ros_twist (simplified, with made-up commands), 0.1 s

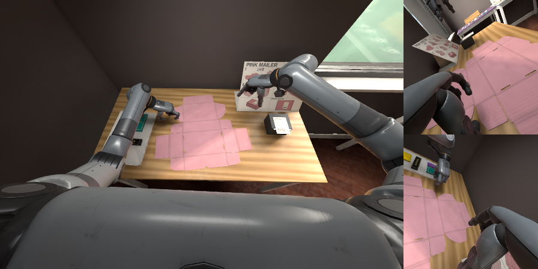R 573 -201 1075, 3 -1 -100, 63 78 1, 63, tips 17 -8 123, 28 99 126, 6 44 75, -13 40 66. L 567 208 893, -4 -8 -100, -24 97 -7, 32, tips 17 -13 110, 27 -79 111, 6 -44 75, -13 -40 67. Base. Head 3 61. Camera 116 3 1542, 48 2 -88, 4 -100 0

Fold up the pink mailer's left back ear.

right_twist: {linear: {x: -0.064, y: 0.188, z: -0.193}, angular: {x: -0.03, y: 0.01, z: 0.62}}
right_gripper: {position: 0.064}
right_thumb: {thumb_x: 0.000, thumb_y: 0.000, thumb_z: 0.000}
right_index: {index_x: 0.000, index_y: 0.000, index_z: 0.000}
right_middle: {middle_x: 0.000, middle_y: 0.000, middle_z: 0.000}
right_ring: {ring_x: 0.000, ring_y: 0.000, ring_z: 0.000}
left_twist: {linear: {x: -0.006, y: 0.002, z: -0.020}, angular: {x: 0.00, y: 0.00, z: 0.00}}
left_gripper: {position: 0.033}
left_thumb: {thumb_x: 0.000, thumb_y: 0.000, thumb_z: 0.000}
left_index: {index_x: 0.000, index_y: 0.000, index_z: 0.000}
left_middle: {middle_x: 0.000, middle_y: 0.000, middle_z: 0.000}
left_ring: {ring_x: 0.000, ring_y: 0.000, ring_z: 0.000}
cmd_vel: {linear: {x: 0.000, y: 0.000}, angular: {z: 0.00}}
head: {pan: 0.00, tilt: 0.00}
